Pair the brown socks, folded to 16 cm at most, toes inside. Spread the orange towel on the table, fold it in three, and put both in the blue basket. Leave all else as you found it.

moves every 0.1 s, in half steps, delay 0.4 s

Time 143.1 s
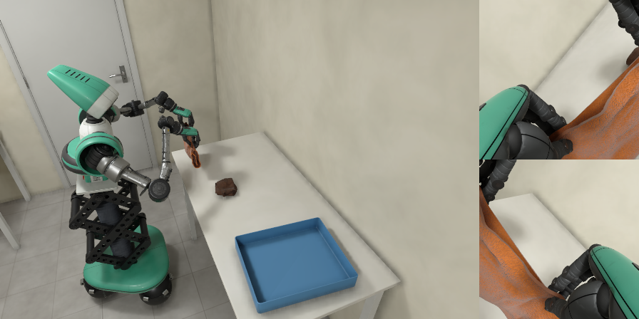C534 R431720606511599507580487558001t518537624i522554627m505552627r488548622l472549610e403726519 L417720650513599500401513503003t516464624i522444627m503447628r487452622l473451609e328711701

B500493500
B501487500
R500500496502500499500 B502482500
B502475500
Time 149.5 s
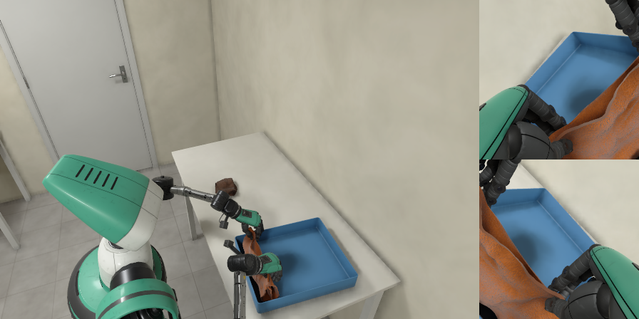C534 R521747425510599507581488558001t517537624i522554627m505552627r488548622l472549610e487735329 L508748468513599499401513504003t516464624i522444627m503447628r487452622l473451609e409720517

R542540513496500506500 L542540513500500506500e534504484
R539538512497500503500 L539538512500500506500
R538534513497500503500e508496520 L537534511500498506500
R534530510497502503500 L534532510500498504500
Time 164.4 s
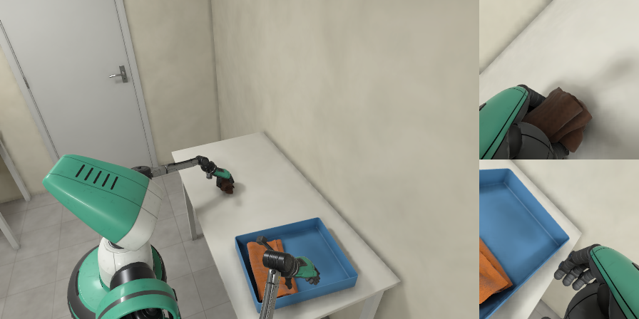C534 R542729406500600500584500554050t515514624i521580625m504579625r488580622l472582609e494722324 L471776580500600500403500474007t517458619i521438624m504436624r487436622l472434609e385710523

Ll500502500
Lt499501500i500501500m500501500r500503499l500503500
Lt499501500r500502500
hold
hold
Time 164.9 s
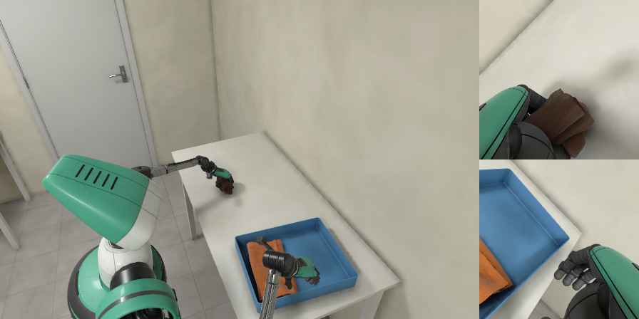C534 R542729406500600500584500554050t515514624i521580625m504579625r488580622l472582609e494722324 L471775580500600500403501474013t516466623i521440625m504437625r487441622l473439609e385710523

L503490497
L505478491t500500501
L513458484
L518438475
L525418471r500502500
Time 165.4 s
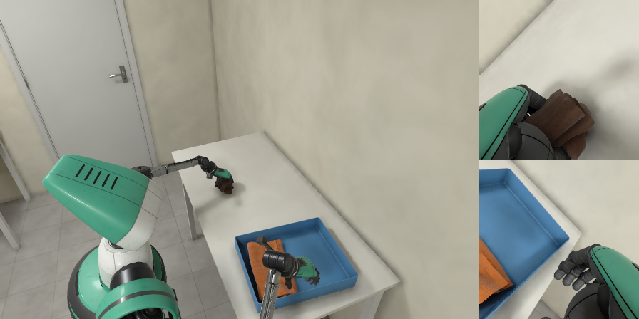C534 R542729406500600500584500554050t515514624i521580625m504579625r488580622l472582609e494722324 L471775580500600500403501474014t516469624i521440625m504438625r487443622l472442610e385710523

L528408467498500501500m500501500l500501500
L528412467
L523426471
L516446481i500501500
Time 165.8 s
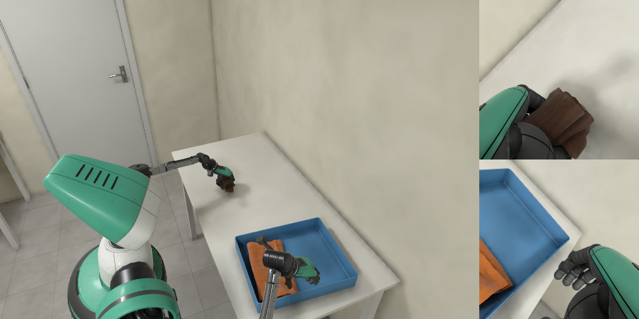C534 R542729406500600500584500554050t515514624i521580625m504579625r488580622l472582609e494722324 L473768577500600500403500474015t516470625i521440625m504438625r487443622l472442610e383707523

L510464487
L506482493
Lt500498499l500501500
hold
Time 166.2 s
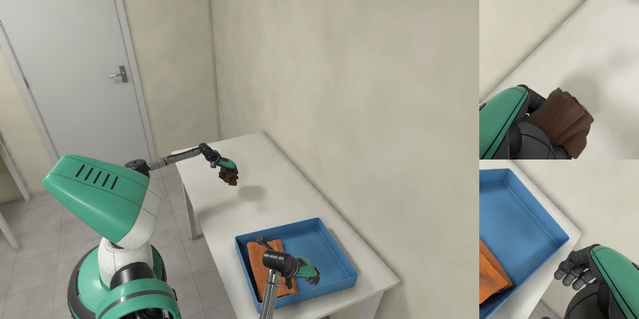C534 R542729406500600500584500554050t515514624i521580625m504579625r488580622l472582609e494722324 L478752571500600500403500474015t516470625i521440625m504439625r487445622l472442610e382703524

Li500501500
hold
hold
L509498490
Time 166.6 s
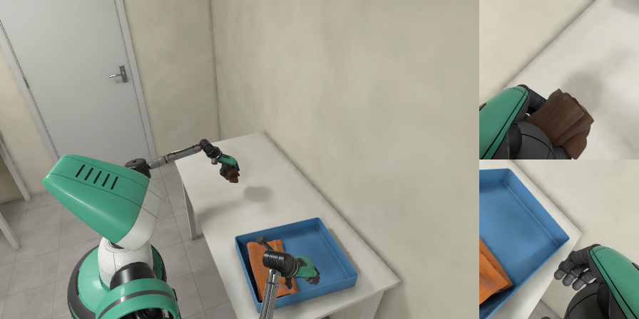C534 R542729406500600500584500554050t515514624i521580625m504579625r488580622l472582609e494722324 L480747569500600500403500474014t516469624i521441625m504439625r487445622l472443610e383702525

L519498477
L535496458
L548494444
L563492427
L570494418
L576494411
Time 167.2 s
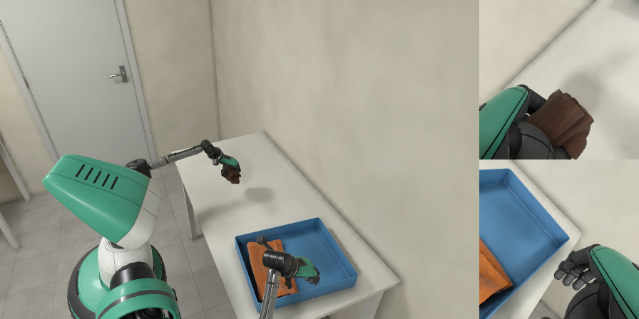C534 R542729406500600500584500554050t515514624i521580625m504579625r488580622l472582609e494722324 L482747567500600500403500474014t516469624i521441625m504439625r487445622l472443610e383703525

L575494409500498500500e556518494
L576492411
L576492411
L576494411
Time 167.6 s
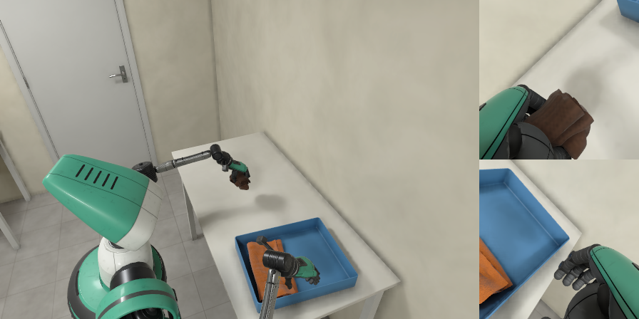C534 R542729406500600500584500554050t515514624i521580625m504579625r488580622l472582609e494722324 L494746552500600500403500474014t516469624i521441625m504439625r487445622l472443610e389706524

L576492411
L576492411
L575494409
L574494412
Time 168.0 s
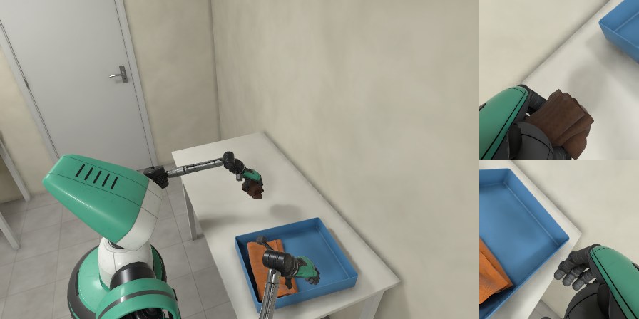C534 R542729406500600500584500554050t515514624i521580625m504579625r488580622l472582609e494722324 L510744534500600500404500473014t516469624i521441625m504439625r487445622l472443610e402710522

L574494412e579498461
L574492412499498498500e580494457
L574494412e577492451
L572498412
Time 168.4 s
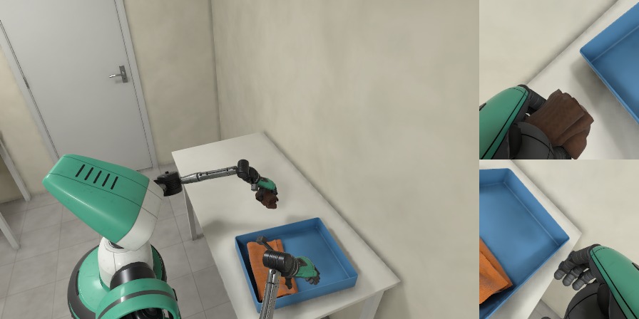C534 R542729406500600500584500554050t515514624i521580625m504579625r488580622l472582609e494722324 L525743516500600500404500473014t516469624i521441625m504439625r487445622l472443610e417714517

L572504417
L565514422
L559526428
L553540435
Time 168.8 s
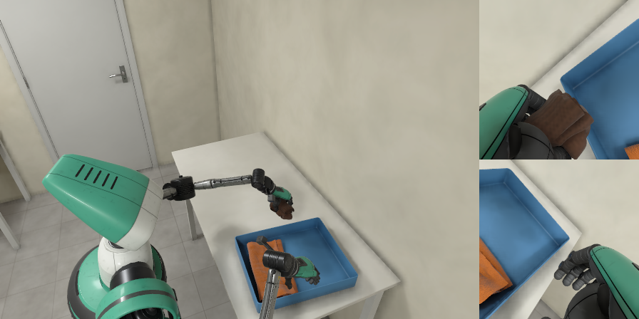C534 R542729406500600500584500554050t515514624i521580625m504579625r488580622l472582609e494722324 L540742498500600500404500472014t516469624i521441625m504439625r487445622l472443610e433713508

L551548440
L544552448
L537554457
L525556471
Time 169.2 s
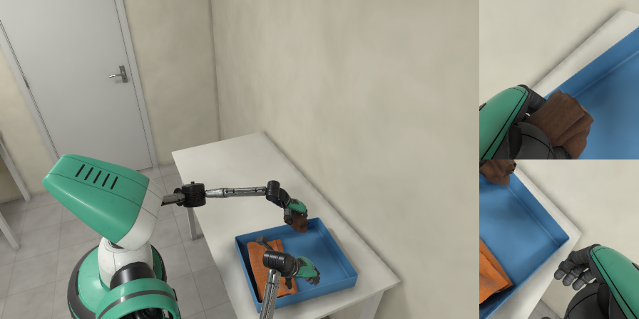C534 R542729406500600500584500554050t515514624i521580625m504579625r488580622l472582609e494722324 L553746483500600500404500472014t516469624i521441625m504439625r487445622l472443610e446712496

L516556481
L507554491
L503554497
L498550501
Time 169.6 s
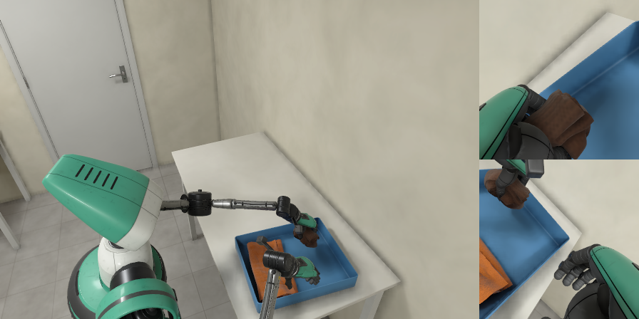C534 R542729406500600500584500554050t515514624i521580625m504579625r488580622l472582609e494722324 L562757473500600500404500472014t516469624i521441625m504439625r487445622l472443610e454712483

L498544501
L500530500
L500520500
L500508500
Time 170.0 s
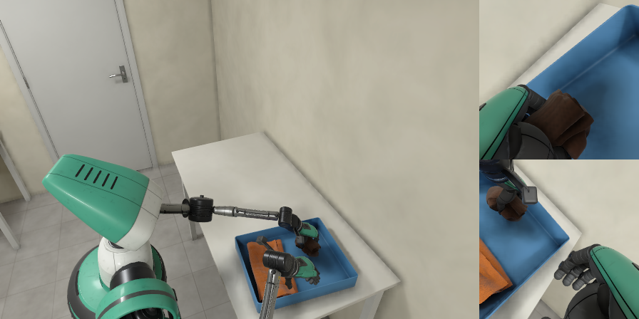C534 R542729406500600500584500554050t515514624i521580625m504579625r488580622l472582609e494722324 L563768471500600500404500472014t516469624i521441625m504439625r487445622l472443610e455715477

hold
hold
L500500500501500502500t499499500
Lt499508502i500491502m500491502r500490502l499490502
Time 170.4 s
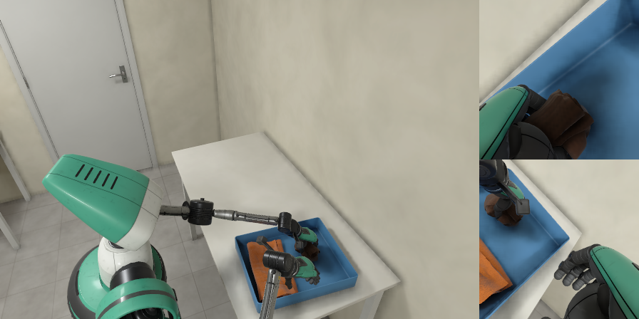C534 R542729406500600500584500554050t515514624i521580625m504579625r488580622l472582609e494722324 L563774471501600500404500472014t516469624i521441625m504439625r487445622l472443610e455717475

Lt499524502i500473502m500480503r500476503l498475501
L498500501t500534500i500465500m500468501r500463501l500463496
Lt500529498i500466497r501471499l501474496
Li500477496m500478497l502485496
Lt500506499i500492499m500486497r500489498l502492497
